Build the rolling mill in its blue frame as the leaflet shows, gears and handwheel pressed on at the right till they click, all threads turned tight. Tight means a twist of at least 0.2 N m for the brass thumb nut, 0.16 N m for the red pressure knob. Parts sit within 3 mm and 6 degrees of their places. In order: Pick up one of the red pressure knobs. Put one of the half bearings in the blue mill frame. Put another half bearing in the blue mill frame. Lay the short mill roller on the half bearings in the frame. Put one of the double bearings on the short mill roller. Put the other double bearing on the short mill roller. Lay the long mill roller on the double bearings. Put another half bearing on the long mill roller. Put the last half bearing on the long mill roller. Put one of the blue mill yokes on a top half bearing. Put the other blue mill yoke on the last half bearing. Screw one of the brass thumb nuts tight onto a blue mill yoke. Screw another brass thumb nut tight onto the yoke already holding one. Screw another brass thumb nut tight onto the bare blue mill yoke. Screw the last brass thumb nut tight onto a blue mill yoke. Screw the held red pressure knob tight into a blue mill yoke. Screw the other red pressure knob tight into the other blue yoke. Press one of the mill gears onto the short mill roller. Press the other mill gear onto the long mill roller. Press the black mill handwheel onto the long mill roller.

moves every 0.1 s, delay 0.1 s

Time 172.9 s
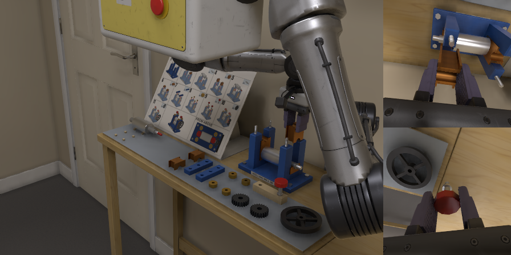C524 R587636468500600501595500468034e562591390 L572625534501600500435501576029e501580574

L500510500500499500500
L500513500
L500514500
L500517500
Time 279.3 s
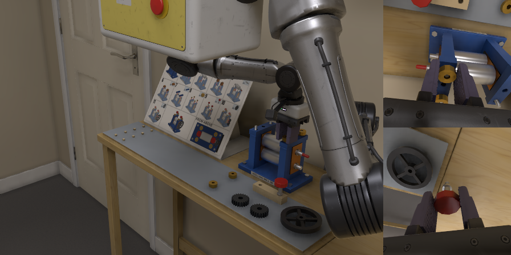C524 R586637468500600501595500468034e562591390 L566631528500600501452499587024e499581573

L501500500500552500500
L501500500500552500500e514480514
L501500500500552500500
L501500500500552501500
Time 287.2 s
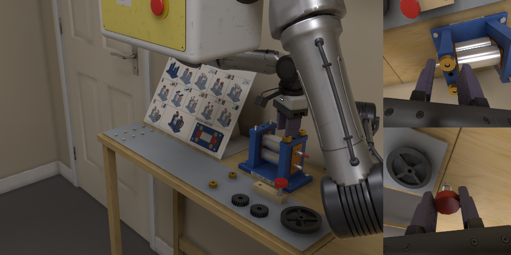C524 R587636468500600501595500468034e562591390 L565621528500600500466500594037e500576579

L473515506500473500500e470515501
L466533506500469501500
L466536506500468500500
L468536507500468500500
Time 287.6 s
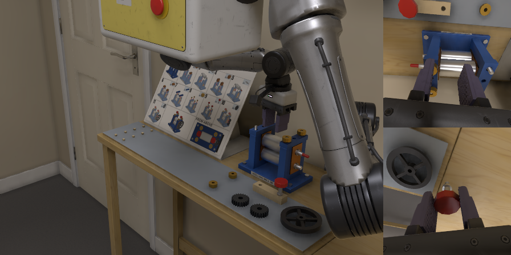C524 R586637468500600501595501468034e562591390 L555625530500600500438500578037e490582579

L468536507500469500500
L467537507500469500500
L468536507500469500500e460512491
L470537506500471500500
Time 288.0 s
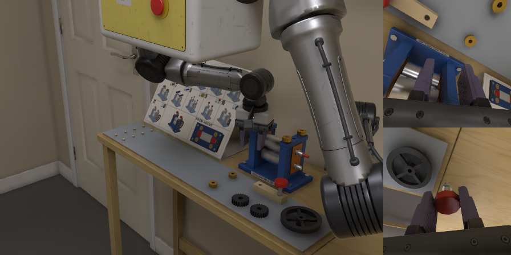C524 R587636468500600501595500468034e562591390 L542641533500600500409500542037e471590575

L474536506501475500500
L483531503501485500500
L494523501500494499500
L501512500
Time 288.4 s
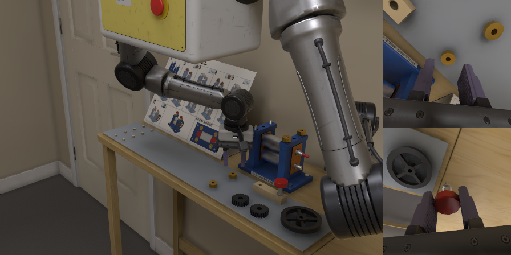C524 R586636468500600501595500468034e562591390 L531657536500600500400500507037e458594569

L501504500
hold
hold
L500506501
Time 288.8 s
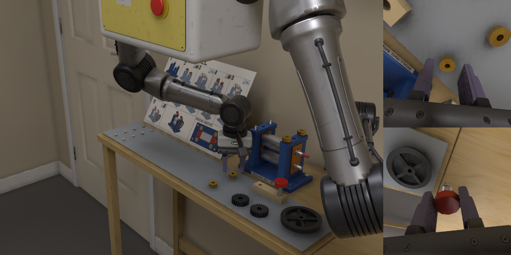C524 R587636468500600501595500468034e562591390 L531659536500600500400500507037e458594569

L499513501
L499515500
L500512500
L500507500
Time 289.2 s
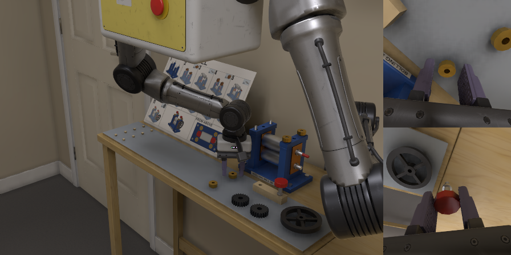C524 R586636468500600501595500468034e562591390 L531664536500600500400500507037e459595567

hold
hold
hold
L500500500500500501462
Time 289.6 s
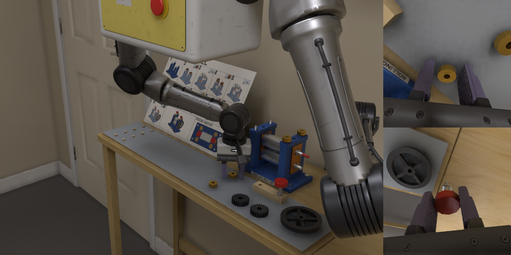C524 R587636468500600501595500468034e562591390 L531665536500600500400500507037e459595567

hold
hold
hold
hold
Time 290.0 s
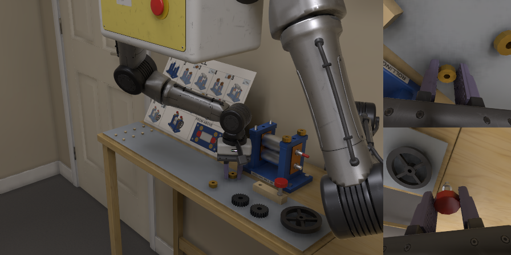C524 R587636468500600501595500468034e562591390 L531665536499600500400499507024e459595567

hold
L500498500
L500489500e500496506
L501477501e499494510
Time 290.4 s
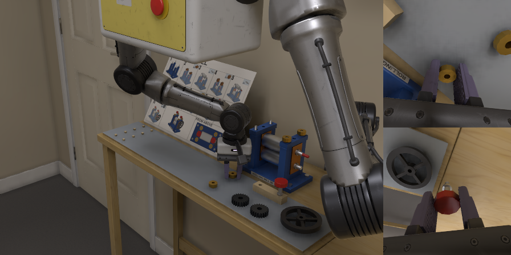C524 R587636468500600501595500468034e562591390 L531664536499600500400499507024e459595567

L501462501e498493512
L500452500e498493513
L500448500500500500500e500492513
L501447501e504492512
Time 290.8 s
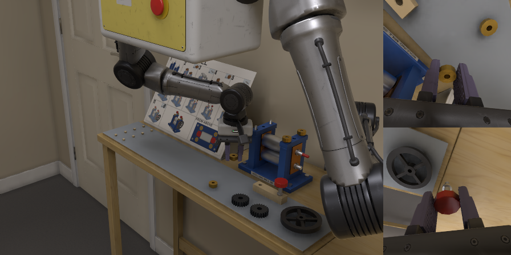C524 R586636468500600501595500468034e562591390 L531644536500600500400500507024e458591573

L505447503500501500500e509492512
L510451508500502500500e515491513
L522465518500505501500
L534480527500509501500
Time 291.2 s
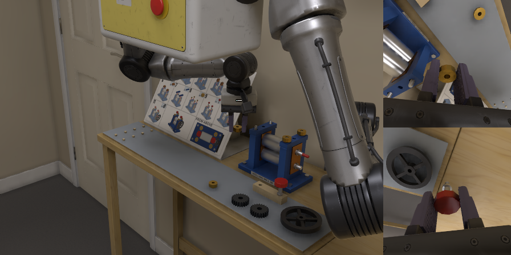C524 R586636468500600501595500468034e562591390 L534626538500600500400500509024e461589577

L541492533500510500500
L542499534500510499500
L541502533500510499500
L538503531500510500500e528486509
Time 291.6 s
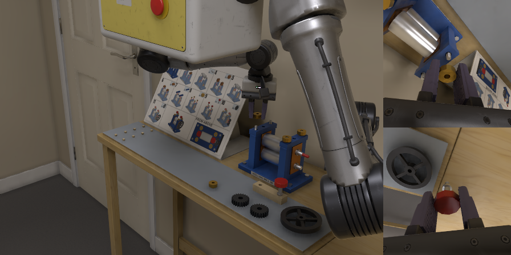C524 R586636468500600501595500468034e562591390 L553623554500600500403500525024e477582583

L527507522500507500500
L515510513500504499500
L505509504
hold
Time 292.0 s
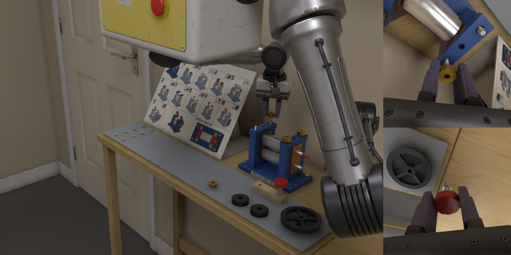C524 R586636468500600501595500468034e562592390 L561627560500600500405500532024e482580584

hold
hold
L500504500
L500507500
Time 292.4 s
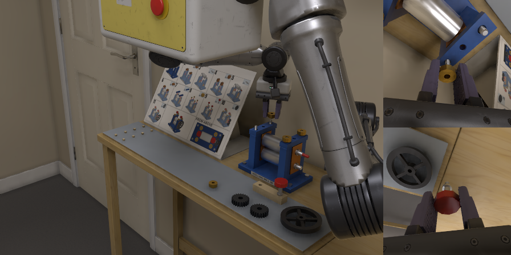C524 R586636468500600501595500468034e562592390 L561627560500600500405500532024e482580584

L500507500
L500505500
L500506500
L500506499
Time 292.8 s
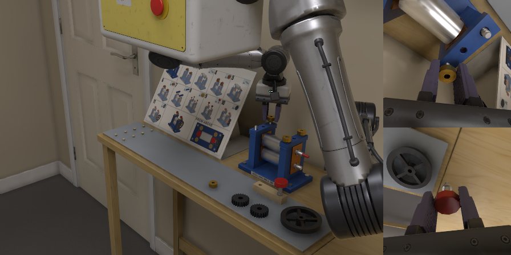C524 R586636468500600501595500468034e562592390 L560630561500600500405500532024e482581583

hold
hold
hold
L501501500500520500500
L501501500500540500500
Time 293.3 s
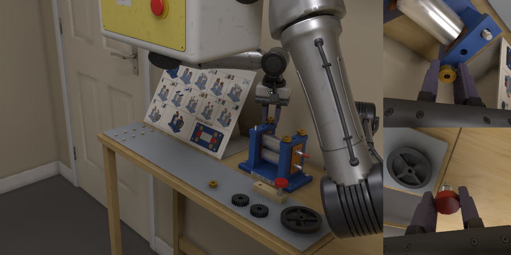C524 R586636468500600501595500468034e562592390 L560631561500600500406500534024e482580584

L501501500500549500500
L501501499500550500500e507483514
L501501499500550500500
L501501499500550500500
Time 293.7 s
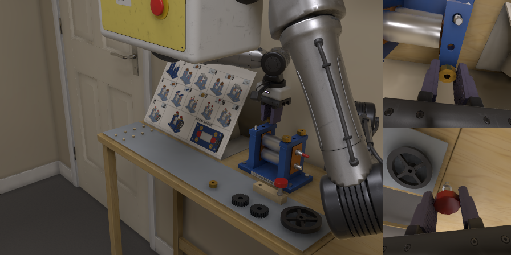C524 R586636468500600501595500468034e562591390 L560631561500600500443500582024e484575588

L501501500500549500500
L501500500500549500500
L501500499500550500500e508483510
L501500499500550500500
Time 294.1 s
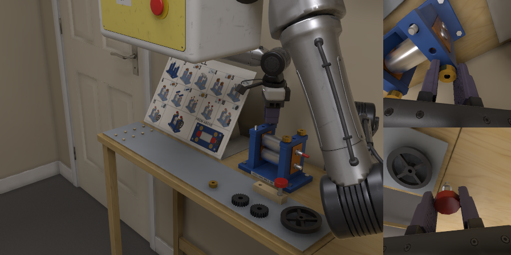C524 R586637468500600501595500468034e562591390 L560631561500600500511500599024e487569592

L501500499500549500500
L501500499500546500510
L501500499500530500509
L501500499500508500500
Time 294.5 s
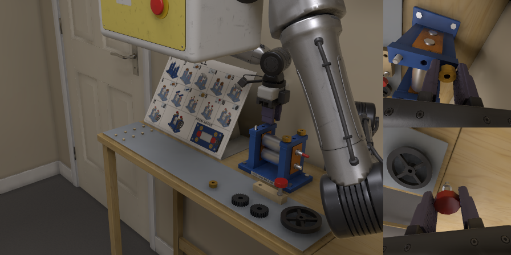C524 R586636468500600501595500468034e562591390 L560631561500600500577500564024e490563596

L501500499500480500500
L500500500500458500500
L499500500500448500500e493513494
L500500500500446500500
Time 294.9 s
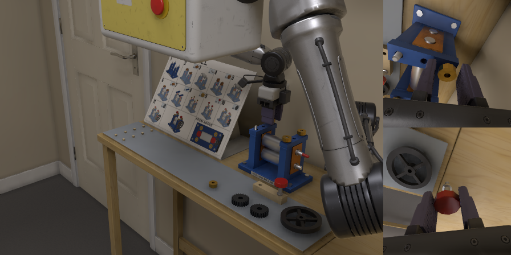C524 R587636468500600501595500468034e562591390 L561631560500600500557500582033e489565595

L500500501500445500500
L500501500500445500500
L500501500500446500500
L500500500501446500500
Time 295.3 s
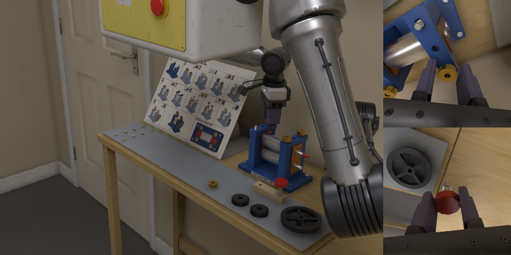C524 R586636468500600501595500468034e562591390 L561631560500600500481500598033e486572591

L500500500501446500500e494514488
L500500499500446500500
L500500500500446500500
L500500500500446500500
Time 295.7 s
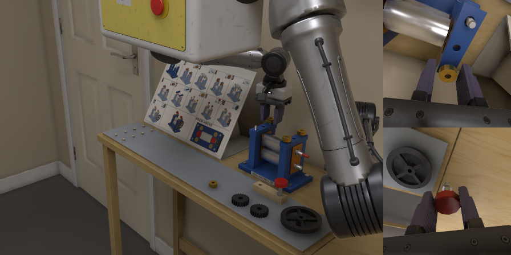C524 R587636468500600501595500468034e562591390 L561630560500600500417500555033e483578585

L500500500500446500500e495516483
L500500500501449500482
L500500500501468500500
L500500499500491499500
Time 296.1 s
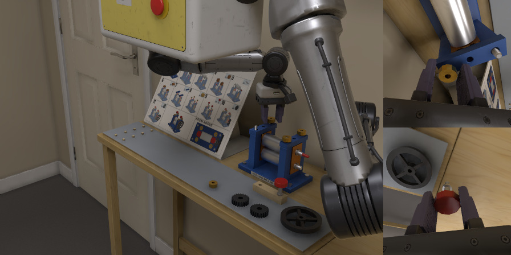C524 R586636468500600501595500468034e562591390 L561630561500600500403500474033e481586577

L500500501500518499500
L500500501500538500500
L501500501500548500500e506483519
L501500501500550500500
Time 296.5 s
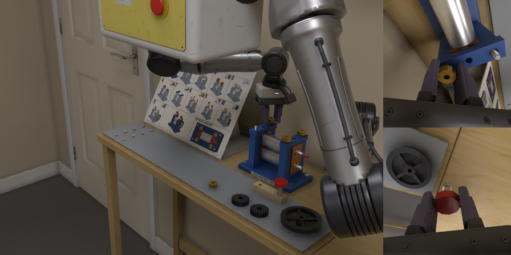C524 R586636468500600501595500468034e562591390 L560631560500600500400500506024e482582581

L501500501501550500500
L502500501501550500500
L502500501500550500500
L502500501500550500500
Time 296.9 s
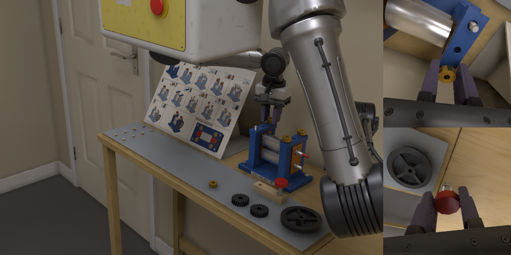C524 R586637468500600501595500468034e562591390 L560631560500600500423500564024e483578586

L502500501500550500500e508483513
L503500501500550499500
L503500500500550499500
L503500500500550500500
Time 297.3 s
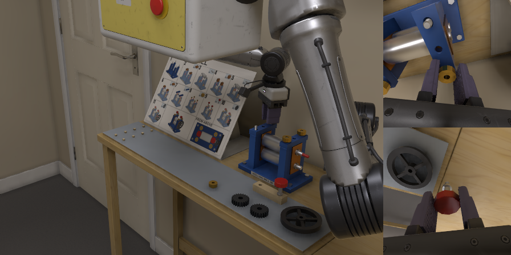C524 R586637468500600501595501468034e562591390 L560631561500600500494500600024e487570592

L503500500500549500500
L502500499500546499500e509484508
L502500499500530499500
L502500499500512500500
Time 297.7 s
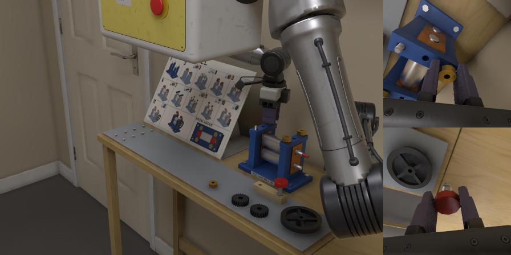C524 R586636468500600501595500468034e562591390 L560631561500600500551500586024e489565595

hold
L502500499500501499500
hold
hold
L501500500500500500500
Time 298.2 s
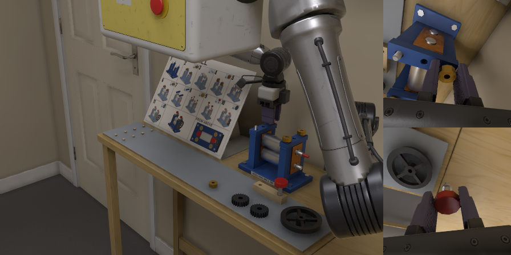C524 R586636468500600501595500468034e562591390 L560631561500600500560500580024e490564595

hold
hold
hold
L500500500
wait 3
L500500500500500500510
L501500499500500500508
L502500499500497500500
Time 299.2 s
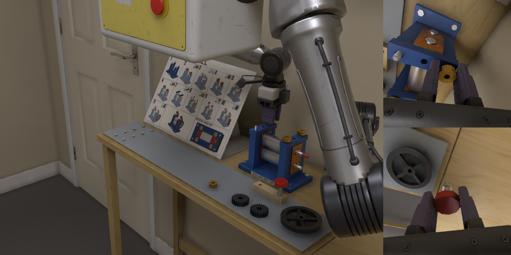C524 R587636468500600501595500468034e562591390 L560631561500600500560500580024e489564595

L501500499500481500500
L500500500500462499500
L499501500500453500500
L500501500500451500500
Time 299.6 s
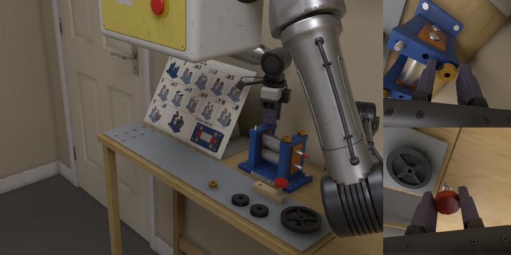C524 R587636468500600501595500468034e562591390 L561631560500600500536500593032e488566594

L501500500500451500500
L500500500500451500500e494513491
L499500500500451500500
L500500500500451500500
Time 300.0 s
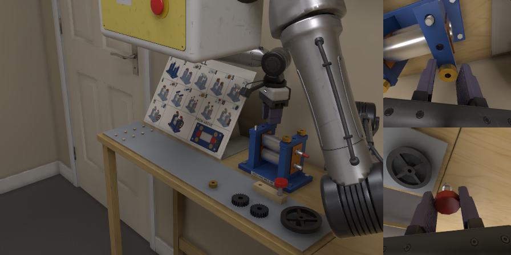C524 R586636468500600501595500468034e562591390 L561631561500600500457500590032e485574589

L500500499500451500500
L500500500501451500500
L500500500501451500500e495514487
L500500500500451500500
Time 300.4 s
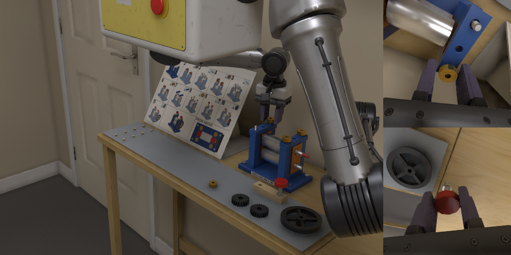C524 R587636468500600501595500468034e562591390 L561631560500600500412500548032e483579584

L500500500500451499500
L500501500500454500483
L500501500500471500500
L501500500500492500500
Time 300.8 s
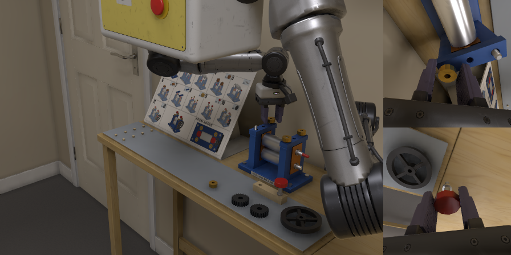C524 R586636468500600501595500468034e562591390 L561631560500600500404500473032e481587576

L500500500501518500500e502491510
L500500500501539500500
L500500501500548500500
L501499501499550500500
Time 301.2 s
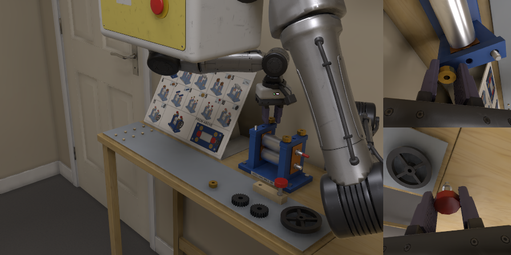C524 R586636468500600501595500468034e562591390 L560631560500600500400500506024e482582581

L501499501500550500500
L502499501500550500500
L502499501500550500500e507482516
L502500501500550499500
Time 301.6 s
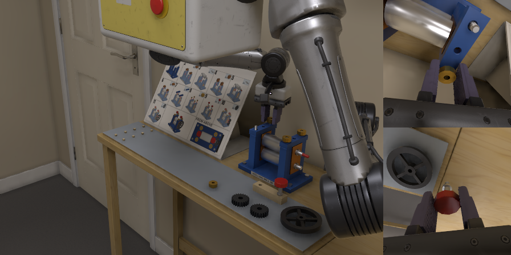C524 R586637468500600501595500468034e562591390 L560631560499600500423500564024e483578586

L502499501500550499500
L502499500500550500500
L503499500500550500500
L503499500500550499500
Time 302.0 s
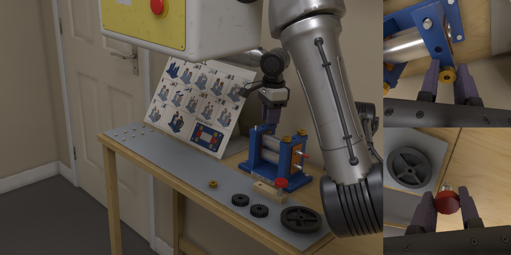C524 R586637468500600501595500468034e562591390 L560631560499600500484500599024e486571591

L503500500500550499500e509483510
L503500499500547500500
L502500499500530500500
L502499499499512499500
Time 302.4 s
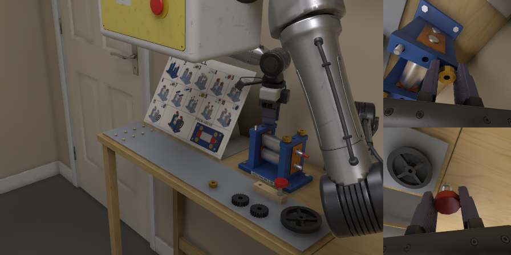C524 R586637468500600501595500468034e562591390 L560631561499600501552500585024e489565595

hold
hold
L502499498500500500510
L502499498500497500508
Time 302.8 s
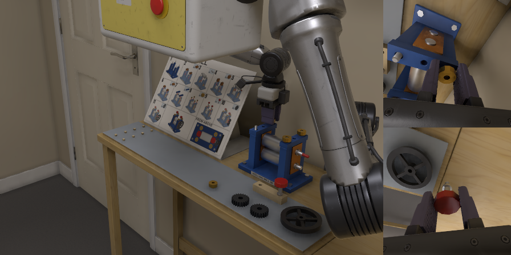C524 R586636468500600501595500468034e562591390 L560631561500600500561500579024e489564595

L502499498500480500500
L502499498500461499500
L501500499500451499500
L500501500500449500500
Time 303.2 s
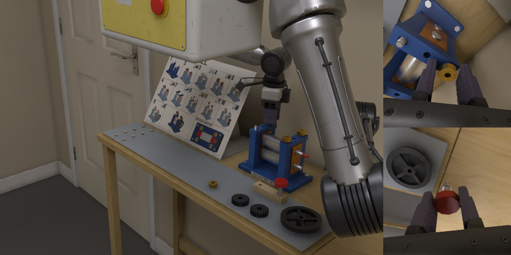C524 R587636468500600501595500468034e562591390 L561631560500600501527499596032e489566594

L500501500500448500500e493514491
L500500500500449500500
L500500500500449500500
L500500500500449500500
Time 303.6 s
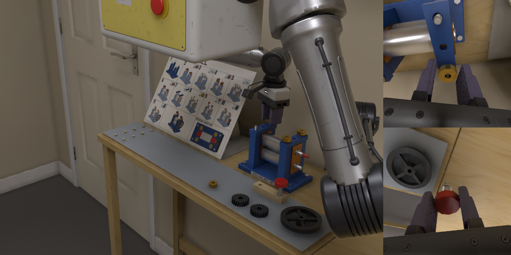C524 R586636468500600501595500468034e562591390 L561631561500600500446500584032e485575588

L500500500500449499500
L500500500500449499500e494514487
L500500500500449500500
L501500500500449500500
